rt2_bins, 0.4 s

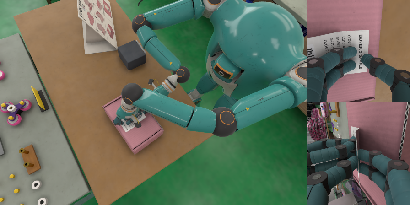R 547 -39 912, 89 7 -45, -45 -4 -89, 0, tips 0 -7 145, 12 4 146, -12 4 146. L 631 -37 897, 21 -3 -98, 98 0 21, 7, tips 0 13 145, 12 -11 146, -12 -12 146. Base. Camera 695 228 1678, -26 -32 -91, -85 53 5

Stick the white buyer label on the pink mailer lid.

0 128 128 128 128 128 128 255 128 128 128 128 128 128 128 128 128 127 128 124 128 128 128 238 128 128 128 128 128 128 128 128 128 128 128 128
